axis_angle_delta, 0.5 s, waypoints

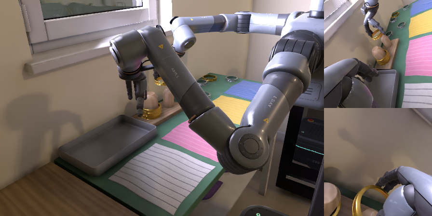R 603 29 946, 3 2 -100, 95 -30 2, 83, tips 17 -4 124, 28 95 125, 6 96 125, -14 43 56. L 448 392 1004, 0 0 -100, -60 80 -1, 96, tips 17 13 122, 29 -106 123, 6 -107 125, -18 -107 121. Base. Camera -34 967 1344, 52 -74 -43, -83 -56 -3

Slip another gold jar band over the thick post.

right position: 0.8 9.7 -1.3; rotation: 0.02 0.02 1.00 9.9; gripper: 6.8; thumb: 0.0 1.0 0.1; index: -0.1 -0.8 0.1; middle: 0.0 -0.2 0.0; ring: 0.0 0.0 0.0
left position: 0.0 0.0 0.1
base: 0.0 0.0 0.0
